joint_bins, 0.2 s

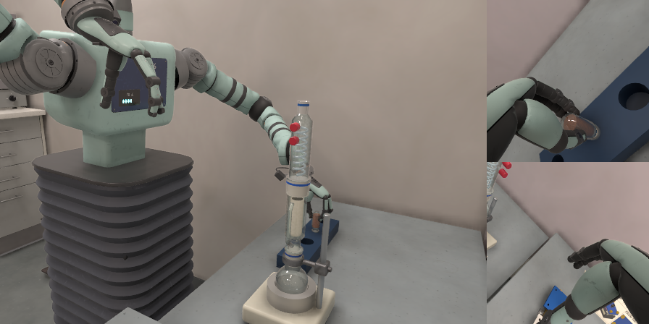R joints 16 136 -4 130 115 -46 60, 397 -318 445, 0 0 -100, 100 0 0, 81, tips 13 -10 103, 18 89 104, 3 90 105. L joints 37 59 -57 101 42 -61 81, 492 272 84, 0 0 -100, -100 0 0, 17, tips 13 -24 104, 20 -53 105, 6 -54 106. Torso joints 274. Base. Camera 774 -661 496, -48 84 -26, 87 50 2

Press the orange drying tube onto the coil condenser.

128 128 128 128 128 128 128 255 128 128 128 128 128 128 128 128 128 129 129 129 130 130 126 128 6 128 128 128 128 128 128 128 128 128 128 128 128 128
